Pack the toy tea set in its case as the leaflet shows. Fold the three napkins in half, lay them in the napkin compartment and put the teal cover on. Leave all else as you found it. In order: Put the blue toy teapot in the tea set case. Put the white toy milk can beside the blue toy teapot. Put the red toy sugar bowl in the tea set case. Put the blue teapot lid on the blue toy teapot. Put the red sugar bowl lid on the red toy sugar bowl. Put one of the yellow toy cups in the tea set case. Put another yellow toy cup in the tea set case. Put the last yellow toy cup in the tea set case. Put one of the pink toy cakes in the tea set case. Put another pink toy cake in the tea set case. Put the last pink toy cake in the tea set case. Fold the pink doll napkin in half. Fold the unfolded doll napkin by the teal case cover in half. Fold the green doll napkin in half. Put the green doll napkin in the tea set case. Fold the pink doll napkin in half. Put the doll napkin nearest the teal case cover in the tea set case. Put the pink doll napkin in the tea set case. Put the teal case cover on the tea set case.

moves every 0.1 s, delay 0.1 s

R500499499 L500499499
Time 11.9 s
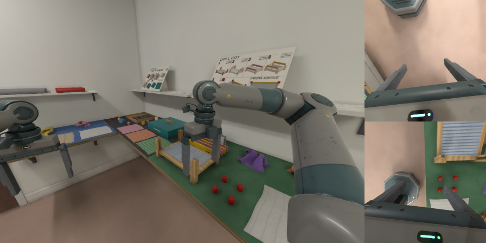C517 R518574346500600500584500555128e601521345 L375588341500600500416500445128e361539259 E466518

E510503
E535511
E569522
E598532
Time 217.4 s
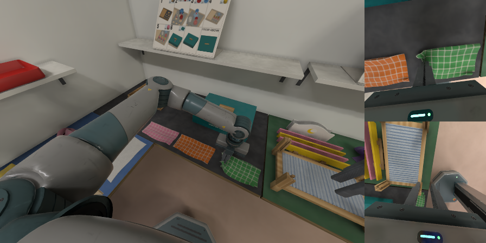C545 R617600279497600501448499414036e662543207 L555651328502600501586499449003e476563355 E518545

L497474502
L497472502
L497470502500499500500
L497467503
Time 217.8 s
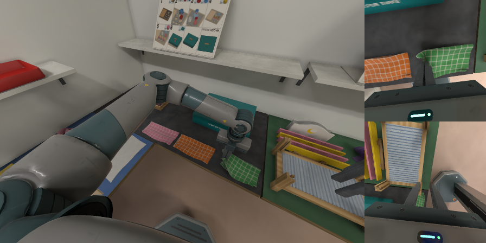C544 R617600279497600501448499414036e662543207 L555643328502600501586499449003e475558356 E518545

L496465502500498500500
L496464503
L496464502501499501500
L496464503501499501500
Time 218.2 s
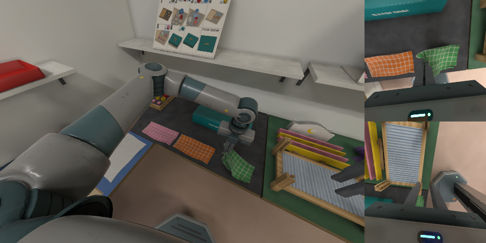C545 R617600279497600501448499414036e662543207 L554631329502600502587499451003e473550357 E518545

L496464502
L496465503501498500500
L495465503501498500500
L493465504501498500500
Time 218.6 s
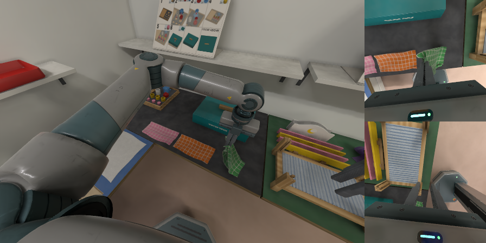C545 R617600279497600501448499414036e662543207 L553618331502600503588500452003e472542357 E518545

L487467508501496500500e487477500
L480470512501494500500
L475471515501492500500
L473472516500492500500
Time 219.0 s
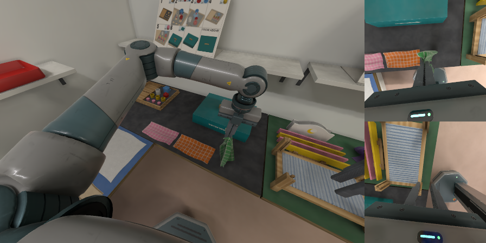C544 R617600279497600501448499414036e662543207 L549607334502600504590500456003e467534357 E518545

L471475518500491500500
L468480520501491500500
L462487524501490501500
L457493527501489501500
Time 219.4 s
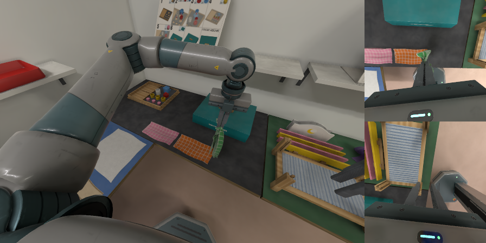C545 R617600279497600501448499414036e662543207 L539598340502600505594500466003e455529358 E518545

L454497529500488501500
L453499529501488500500
L453499529501489500500
L453499529501489501500
